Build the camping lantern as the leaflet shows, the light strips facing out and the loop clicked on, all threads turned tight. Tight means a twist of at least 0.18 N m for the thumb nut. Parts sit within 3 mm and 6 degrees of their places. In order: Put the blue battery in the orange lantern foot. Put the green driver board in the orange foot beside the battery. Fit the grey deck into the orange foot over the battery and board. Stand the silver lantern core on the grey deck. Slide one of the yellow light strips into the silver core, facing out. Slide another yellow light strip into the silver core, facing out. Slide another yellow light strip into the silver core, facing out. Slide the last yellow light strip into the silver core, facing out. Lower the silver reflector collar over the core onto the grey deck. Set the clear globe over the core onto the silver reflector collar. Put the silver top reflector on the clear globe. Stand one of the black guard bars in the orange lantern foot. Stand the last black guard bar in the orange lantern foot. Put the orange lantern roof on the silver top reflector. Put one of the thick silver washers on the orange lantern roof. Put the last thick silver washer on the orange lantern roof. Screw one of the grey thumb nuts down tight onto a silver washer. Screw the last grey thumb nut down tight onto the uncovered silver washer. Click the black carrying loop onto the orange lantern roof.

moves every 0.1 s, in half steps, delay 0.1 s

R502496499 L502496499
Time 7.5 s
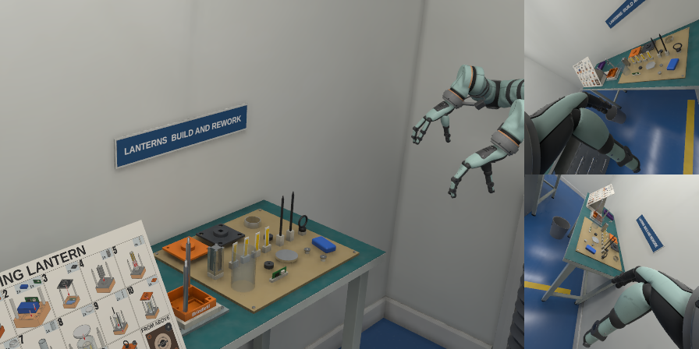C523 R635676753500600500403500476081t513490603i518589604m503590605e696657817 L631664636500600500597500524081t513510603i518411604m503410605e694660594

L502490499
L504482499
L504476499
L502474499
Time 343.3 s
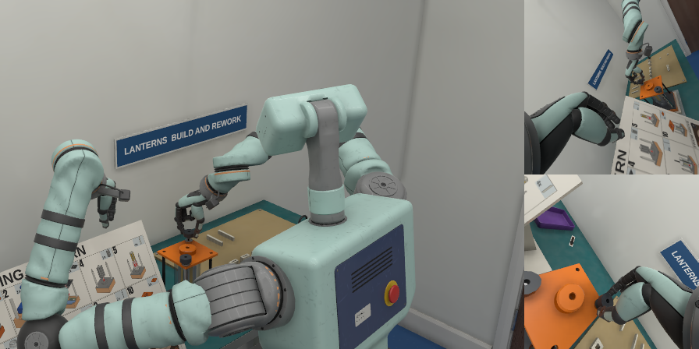C523 R470693626499600502411498546011t513523605i513556606m506537552e546626661 L436657565501599517495517402009t513471605i518450605m504450606e424680500

R503502499
Rt502509497
R503498499
hold
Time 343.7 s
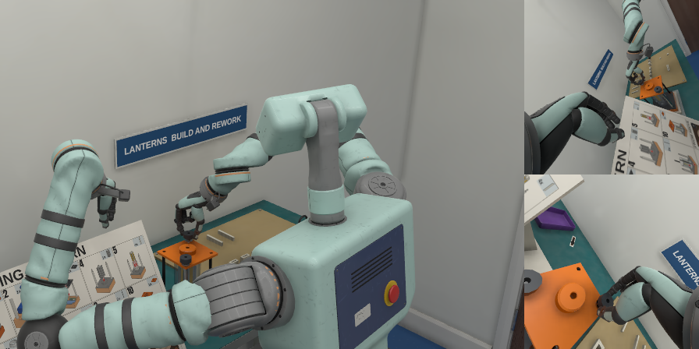C523 R470694627499600502411498546011t513523604i513556606m506537552e546627661 L436657565501599517495517402009t513471605i518450605m504450606e424680500

hold
R503498499500512500500
R501498498500526500500
R501496498500546500500
R501496498500568500500
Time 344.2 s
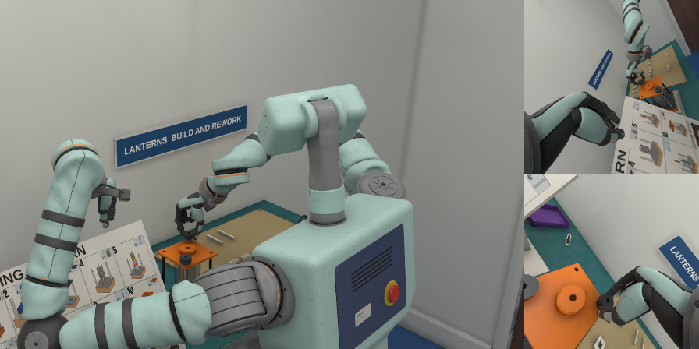C523 R470694627499600502419498558011t513523604i513556606m506537552e542625658 L436656565501599517495517402009t513471605i518450605m504450606e424680500

R501498498500590500500
R501498498500608500500
R501496498500616500500
R503496499500616500500
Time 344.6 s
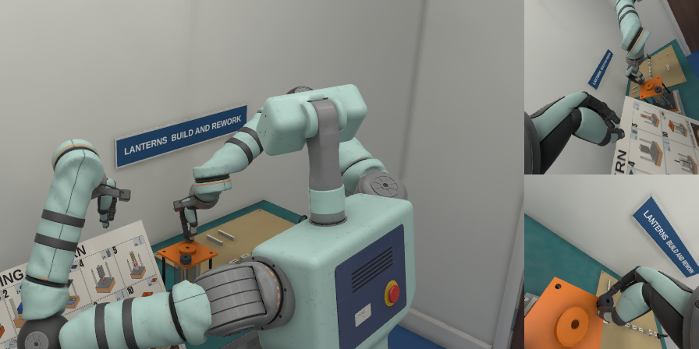C523 R470694626500600501477499597011t513523604i513556606m506537552e526623647 L436657565501599517495517402009t513471605i518450605m504450606e424680500

R503498499500616500500
R503498499500616500500
R503498499500616500500
R503498499500616500500e472542490
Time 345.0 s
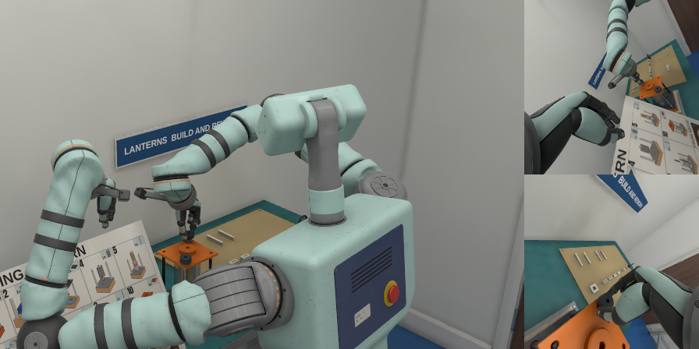C523 R470694626501600500561499580011t513523604i513556606m506537552e516627639 L436657565501599517495517402009t513471605i518450605m504450606e424680500

R502498501498614499500
R502498501498614499500
R503498499500614500500
R504498500499614502500
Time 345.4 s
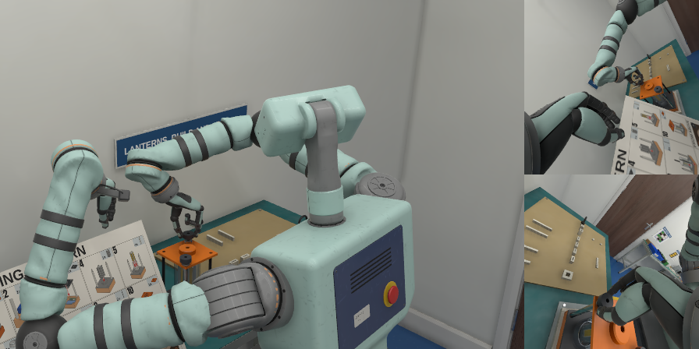C523 R470694626501600499600499503011t513523604i513556606m506537552e515638643 L436657565501599517495517402009t513471605i518450605m504450606e424680500

R504498500499614502500
R506498502500614500500
R506498502500614500500
R504498500500616500500
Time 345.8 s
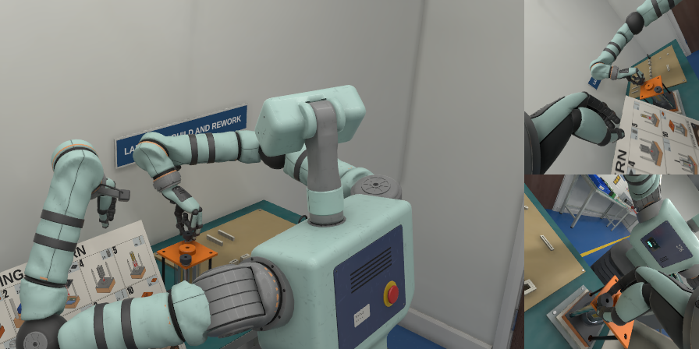C523 R470694626499600499574500433011t514523604i514556606m506537552e522652653 L436657565501598517495517402009t513471605i518450605m504450606e424680500

R504498500498616499500
R504498500498616499500
R503498499500616500500t502509498i500491497
R503498499499616502500
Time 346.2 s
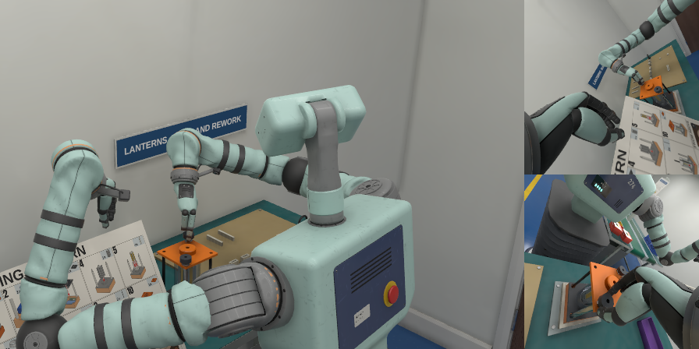C523 R470694627499600499484499401011t513523604i513556606m506537552e541676663 L436657565501598517495517402009t513471605i518450605m504450606e424680500

R503498497499614502500
R503498497499606502500e538544497
R503496499499566502500
R502496496501524503500
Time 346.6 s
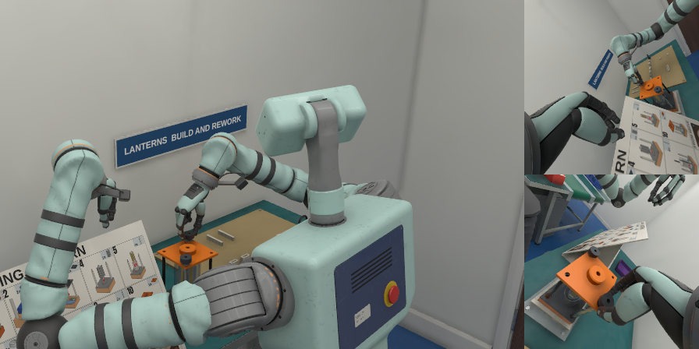C523 R470695627498600500421499438011t513523604i512556605m506537552e549684664 L436656565501598517495517402009t513471605i518450605m504450606e424680500

hold
hold
R503496499500498500500
hold
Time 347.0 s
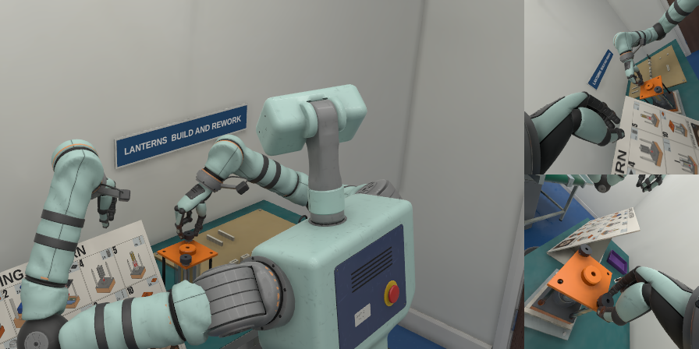C523 R470694627497600500415498447011t513523604i512556605m506537552e550685663 L436657565501599517495517402009t513471605i518450605m504450606e424680500

hold
R501496498501492498500t501504499i501495499
R500494496500484496500t500501500i500501500
R502496496501470498500t500499500
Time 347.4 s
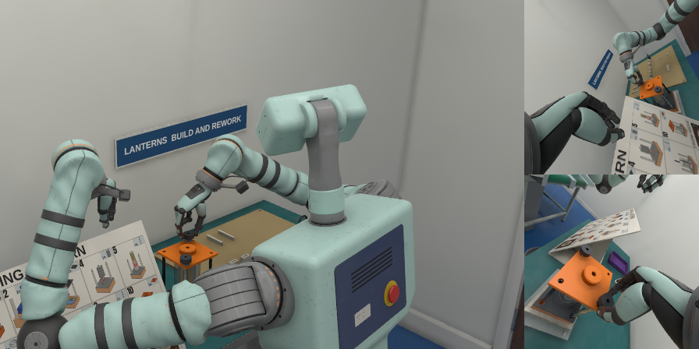C523 R470694627499600500418499443012t514522604i512556605m506537552e548684663 L436656565501599517495517402009t513471605i518450605m504450606e424680500

R501496498500452500500t500499500i500502500
R503496499500424500500t500498500i500502500
R503498499502398501500t499497500i500503500e450452494
R501498498502388501500
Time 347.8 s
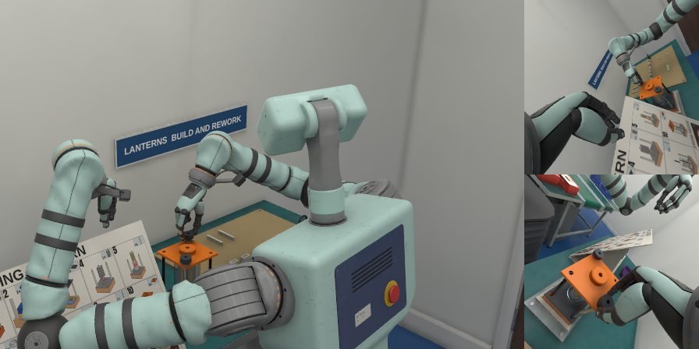C523 R470694626500600500453500412015t514520604i512559605m506537552e542677663 L436656565501599517495517402009t513471605i518450605m504450606e424680500

R501496498500386500500m500499504
R503496499500384500500m500499505
R503496499502384501500m500500505
R503496499501386503500m499500505
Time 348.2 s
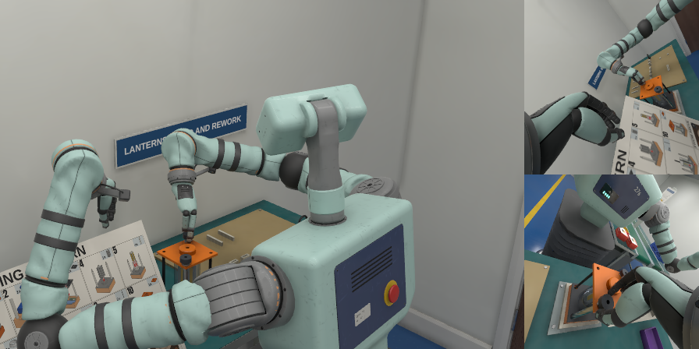C523 R470695626500600500538500407018t513519604i512561605m506536556e527658657 L436657565501599517495517402009t513471605i518450605m504450606e424680500

R503496499501386503500m499500505
R503496499502386501500m500500502
R504496500502386501500m500500502
R504498500502384501500
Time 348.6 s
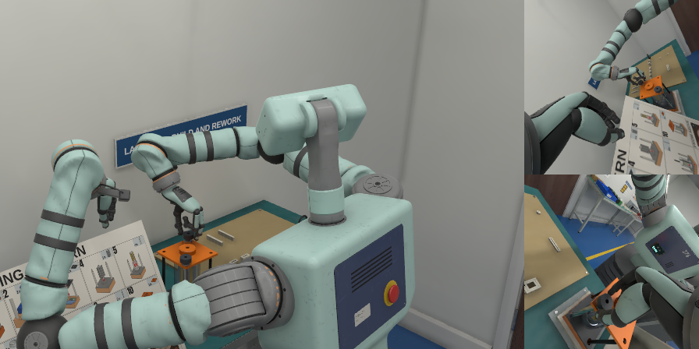C523 R470694626500600500595500469018t513518604i512561605m505536561e516639645 L436657565501599517495517402009t513471605i518450605m504450606e424680500

R504498500502384501500m500500502
R504498502500384500500e498456475
R504498502500386500500
R504498502500386500500
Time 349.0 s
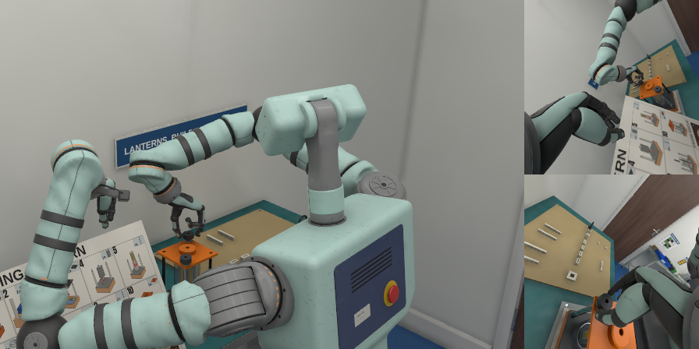C523 R470694626500600500584500554018t513518604i512561605m505536562e516628639 L436657565501598517495517402009t513471605i518450605m504450606e424680500

R504498502500386500500
R503498499500386500500e538478527
R503496499500388500500
R502496501499388502500
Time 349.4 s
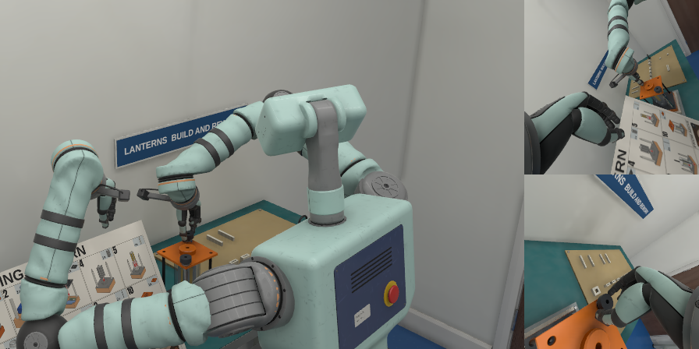C523 R470694627500600500512500599018t513518604i512561605m505536562e524621644 L436657565501598517495517402009t513471605i518450605m504450606e424680500

R502498501499388502500
R503498499500388500500
R503496499500394500500
R502496501499436502500
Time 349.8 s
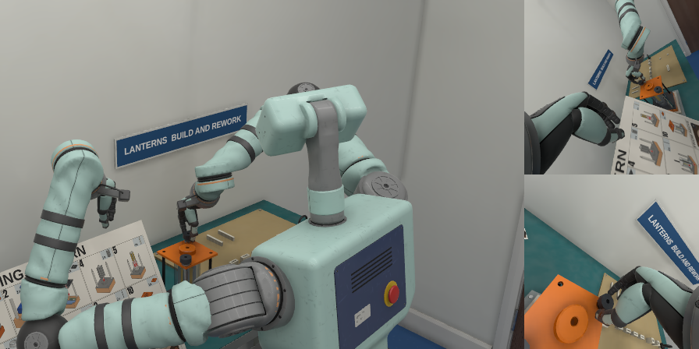C523 R470694626500600501432500573018t513518604i512561605m505536562e540622656 L436657565501598517495517402009t513471605i518450605m504450606e424680500

R504498502497480501500
hold
R500498500
hold
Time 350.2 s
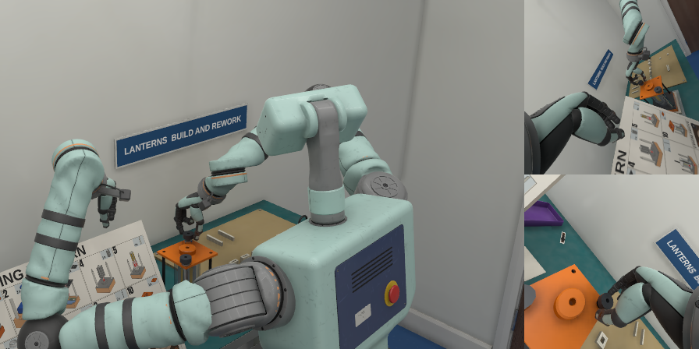C523 R470694626500600500419500559018t513518604i512561605m505536562e543623658 L436657565501599517495517402009t513471605i518450605m504450606e424680500

hold
R503498499500508500500t500505500i501494500
R503498499500512500500
R503496499500510500500t500505500i500494500
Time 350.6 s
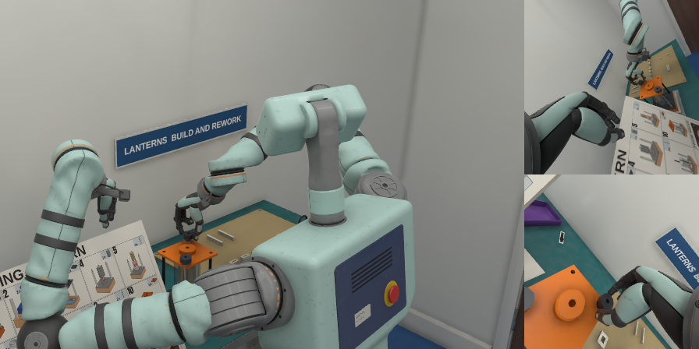C523 R470694626500600500422500562015t513520604i513559606m505536562e542623657 L436656565501599517495517402009t513471605i518450605m504450606e424680500

R503496499500508500500t500501500i500498500
R503498499500510500500t500504499i500494499m500500499
R502498501500514500500t501508498i501491497m500500497
R502496501500530500500
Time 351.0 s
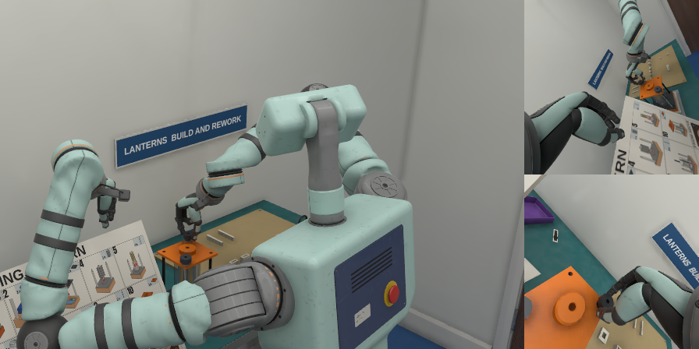C523 R470694626500600500426500567013t512522605i513558606m505536562e541622656 L436657565501599517495517402009t513471605i518450605m504450606e424680500

R503496499500550500500t501509498i501491498m500500497
R503498499500578500500m500500497e443498465
R503496499502602501500
R503496499502610501500m500500497
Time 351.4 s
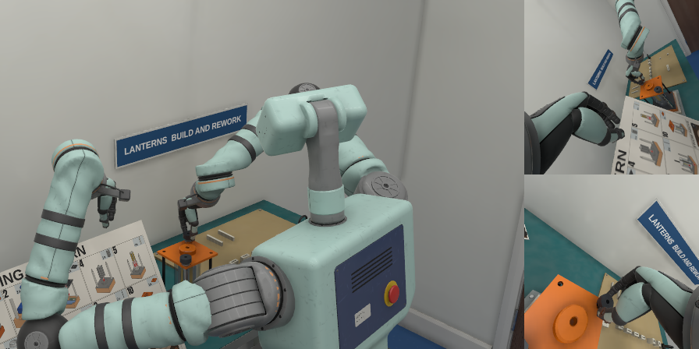C523 R470694627500600499466501594011t512522604i513556605m505536558e528621648 L436656565501599517495517402009t513471605i518450605m504450606e424680500

R503498499500612500500
R504498500500612500500
R504498500500612500500t503509498m500500498
R503498499498612499500e463540484
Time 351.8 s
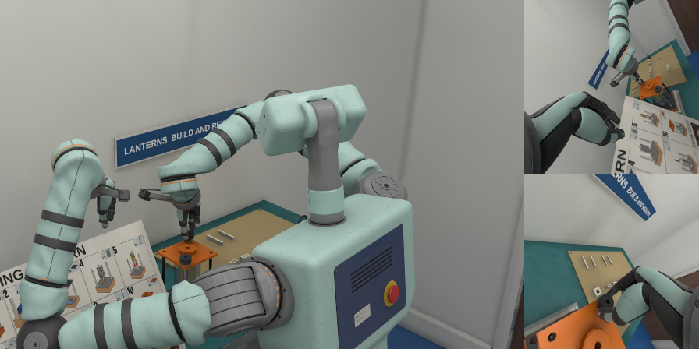C523 R470694627499600500549500587011t512522604i513556606m506536556e517625640 L436657565501599517495517402009t513471605i518450605m504450606e424680500

R503496499498612499500
R504498500500612500500m500501498
R504498500500610500500
R503498497499610502500e509566539
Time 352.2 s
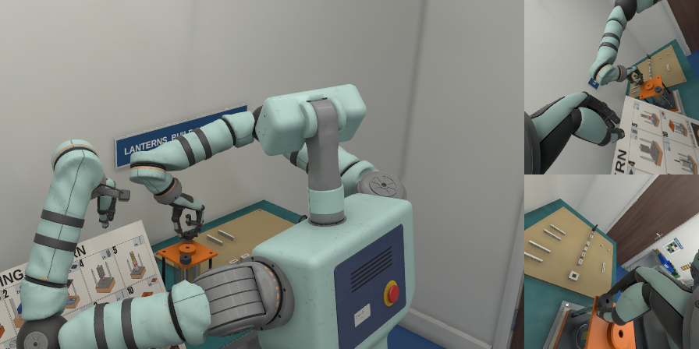C523 R470694626500600500596500529011t513523604i513556606m506537554e514632640 L436657565501599517495517402009t513471605i518450605m504450606e424680500

R503498499499612502500
R504498500498612499500
R504498500498612499500
R504498500500612500500
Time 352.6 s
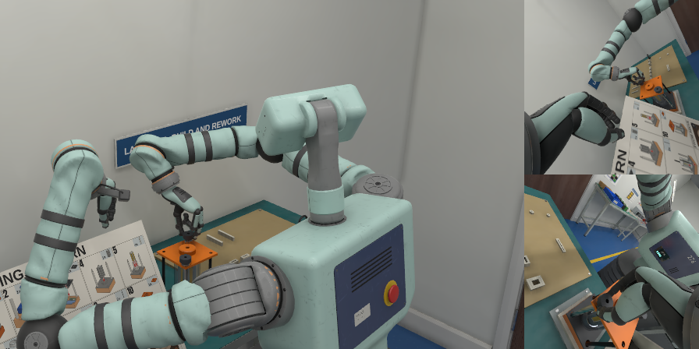C523 R470694626499600500578500438012t513522604i513556606m506537553e522652654 L436657565501598517495517402009t513471605i518450605m504450606e425680500

R503498499500612500500
R503498499500614500500e564596534
R503498499498614499500
R501498498498612499500
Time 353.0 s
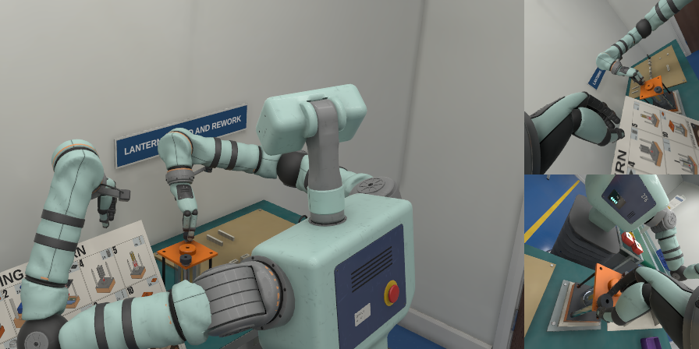C523 R470695626499600501504501400012t513522604i513556605m506537553e537672662 L436657565501598517495517402009t513471605i518450605m504450606e424680500

R501498498498612499500e556570507
R503498499500614500500
R501498498499606502500
R501496498497566501500
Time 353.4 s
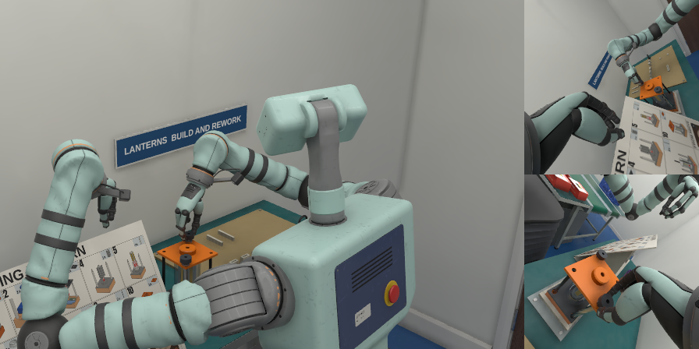C523 R470695626500600501427501432012t513522604i513556606m506537553e548684663 L436656565501598517495517402009t513471605i518450605m504450606e424680500

hold
hold
hold
hold
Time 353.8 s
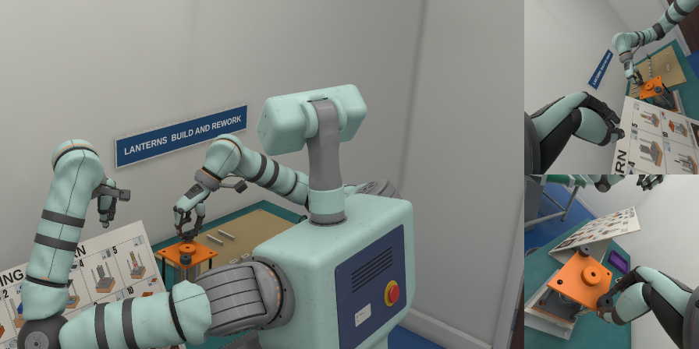C523 R470694626500600500416500446012t513522604i513556606m506537553e549685663 L436657565501599517495517402009t513471605i518450605m504450606e424680500

hold
hold
R502498496
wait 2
R502496496500494500500t501507499i501494499
R502496496500484500500t500502500i500498500
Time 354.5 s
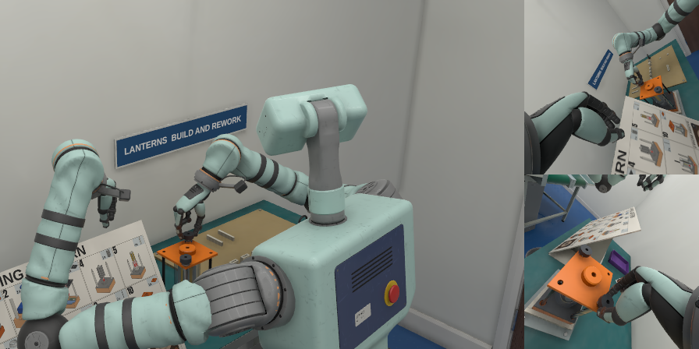C523 R470694626500600500417500445012t512522605i513556606m506537553e548685663 L436657565501599517495517402009t513471605i518450605m504450606e424680500

R501498498500470500500t500499500i500501500
R503498499502452501500i500501500
R503498499502424501500t500499500i500502500
R503498499500398500500t500498500i500503500e450454494
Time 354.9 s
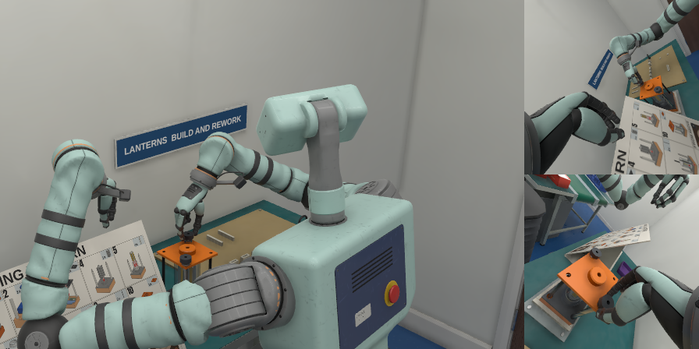C523 R470695626500600501444500417015t512520605i512557606m506537553e545680663 L436656565501599517495517402009t513471605i518450605m504450606e424680500

R501496498500386500500t500497500i500504500
R501496498500386500500
R503496499502386501500m500500501
R503496499501384503500m500499505
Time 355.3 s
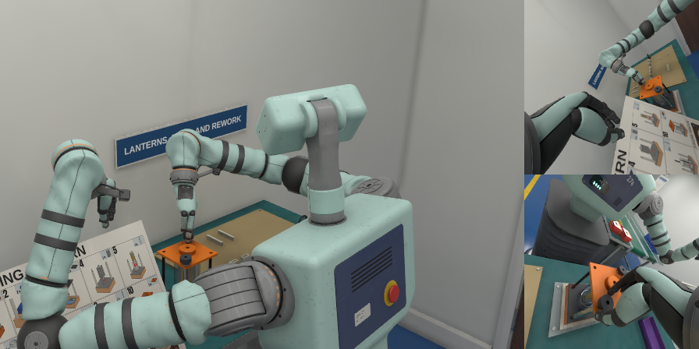C523 R470695626500600500516500401019t512518605i512561606m506537553e535669661 L436657565501599517495517402009t513471605i518450605m504450606e424680500

R503494499499384502500m500498506
R503496499502386501500m500499506
R503498499501384503500t500501500m500500505
R504498500501384503500
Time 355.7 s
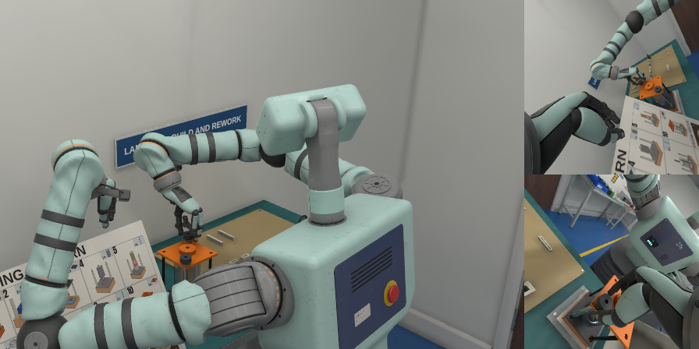C523 R470695626499600499591500459019t512517605i512561606m506536560e518644648 L436657565501599517495517402009t513471605i518450605m504450606e424680500

R504496500502384501500
R504498502502384501500m500501501
R504498502502384501500e496456474
R504498502500386500500
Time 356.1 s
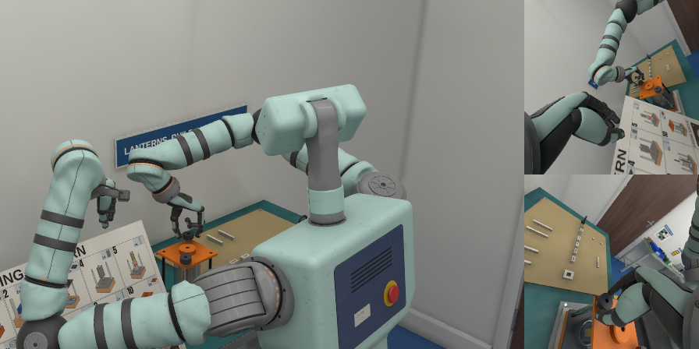C523 R470694626499600500589501545018t512518605i512561606m506537562e515630639 L436657565501598517495517402009t513471605i518450605m504450606e424680500

R504498502500386500500
R503498499502386501500
R503496499502386501500e538478527
R503496499500386500500
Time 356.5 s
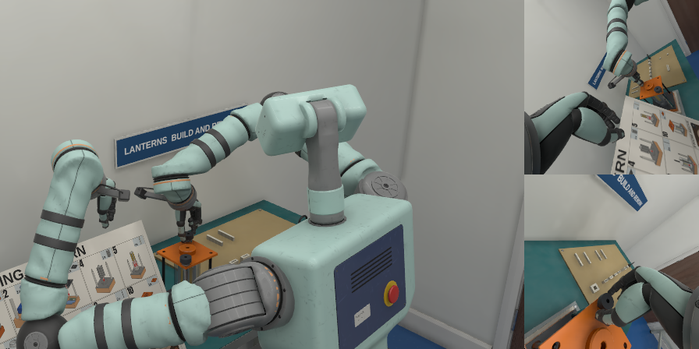C523 R470694626499600500522500598018t512518605i512561606m506537562e521622642 L436657565501598517495517402009t513471605i518450605m504450606e424680500

R502498501500386500500
R502498501500388500500
R503498499498388499500
R503496499497394501500
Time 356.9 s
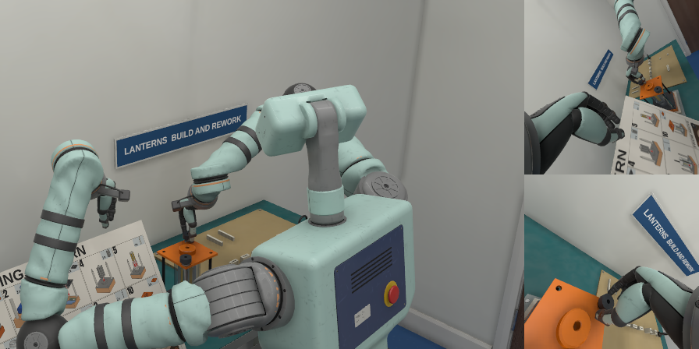C523 R470695626500600500439500579018t512518605i512561606m506537562e536621653 L436657565501598517495517402009t513471605i518450605m504450606e424680500

R504496502499436502500
R503498503499480502500
R500498500
hold
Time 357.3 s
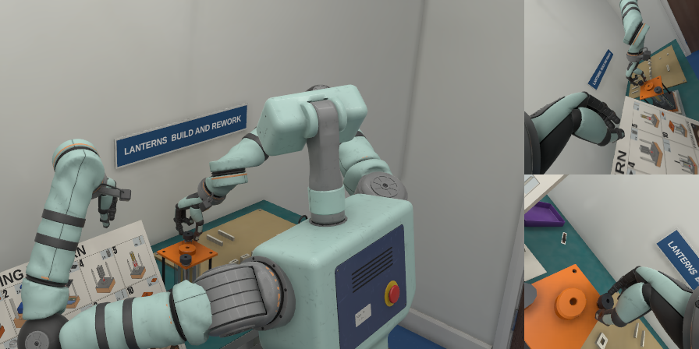C523 R470694626499600500418499558018t512518605i512561606m506537562e543624658 L436657565501599517495517402009t513471605i518450605m504450606e424680500

Rt500504500i500495500
R502498501500508500500t500506500i500493500
R504498502500512500500t500506500i500493500
R503498499500510500500t500505500i501492500
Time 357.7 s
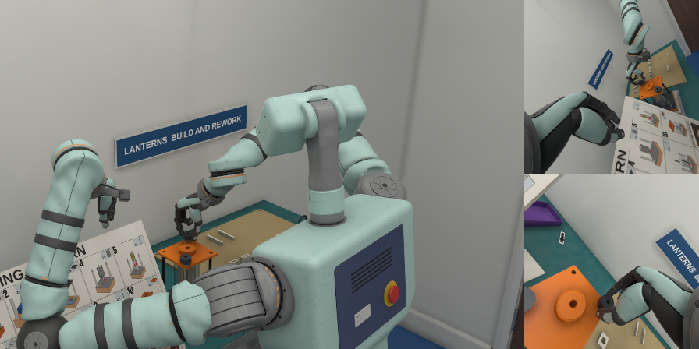C523 R470694626499600500421500562013t513522605i512557606m506537562e542623657 L436657565501599517495517402009t513471605i518450605m504450606e424680500

R503498499500508500500t500504499i501494499
R503498499500510500500t501508498i502490497m500500498
R503498499500516500500t501509497i501490496m500500497
R503496499500530500500
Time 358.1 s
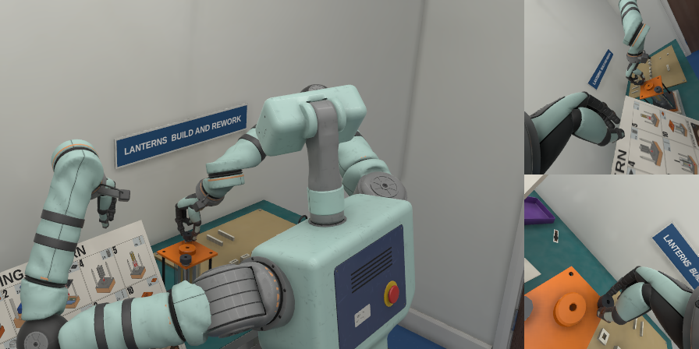C523 R470695626499600500427500568011t512522605i513556606m506537560e540623656 L436657565501599517495517402009t513471605i518450605m504450606e424680500

R503496499500550500500t502508498m500500497
R503496499500578500500i501491498
R503496499500602500500
R503496499500612500500t502509498m500500497
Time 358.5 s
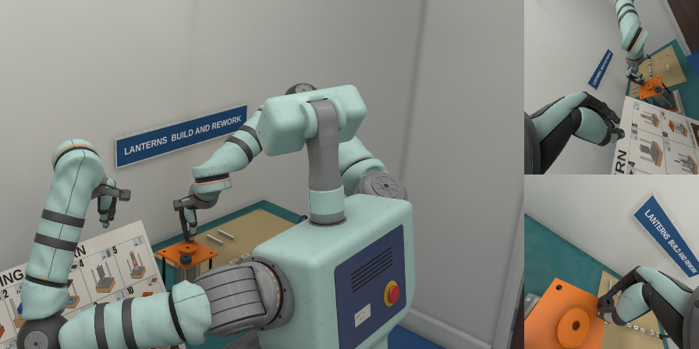C523 R470695627499600500475500597012t512522605i512556606m506537558e529621648 L436657565501599517495517402009t513471605i518450605m504450606e424680500

R503498497500614500500e437520455
R503498497500612500500
R505498498500612500500t502508498m500500498
R505496498500614500500
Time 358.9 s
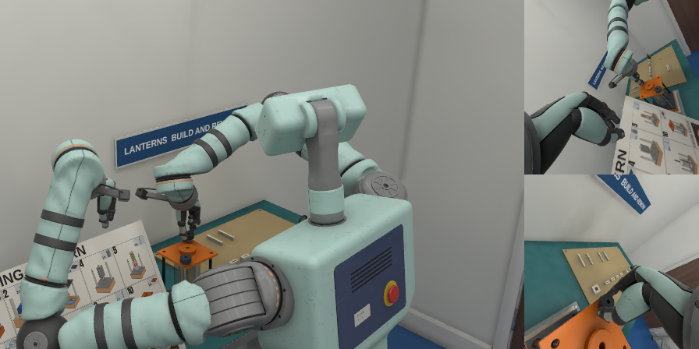C523 R470695626499600500557500582011t513523604i512556606m506537555e517625640 L436657565501599517495517402009t513471605i518450605m504450606e424680500

R503496499498614499500
R503498499498612499500m500501499e483554510
R503498497500612500500
R503498499499612502500
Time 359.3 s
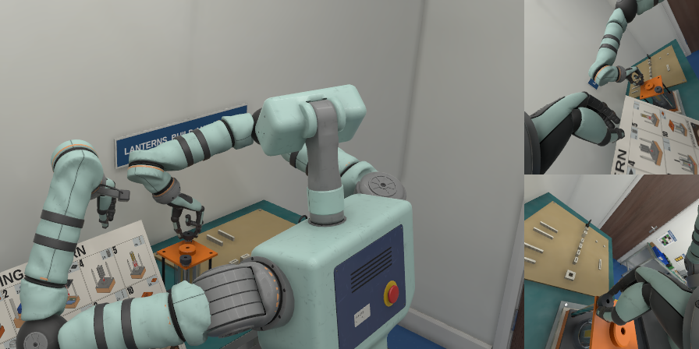C523 R470694626500600500600500509012t514523604i512556606m506538553e514635642 L436657565501598517495517402009t513471605i518450605m504450606e424680500

R503500499499612502500
R504500500498612499500
R504498500498612499500
R505498498500612500500e556598552
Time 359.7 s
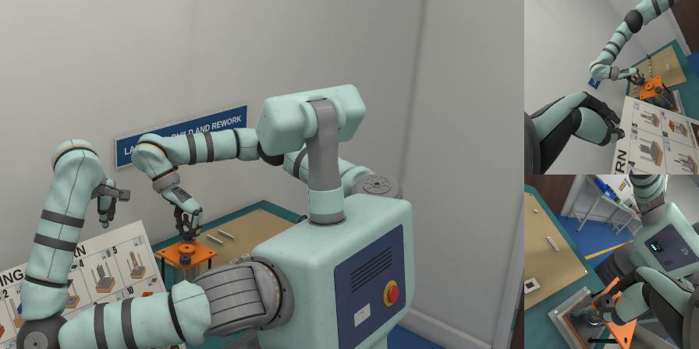C523 R470695626499600500572500430012t514522605i512555606m506538553e522652653 L436657565501598517495517402009t513471605i518450605m504450606e424680500

R503498497500612500500t499509498
R503498499500614500500
R503498499498614499500
R501498498497614501500
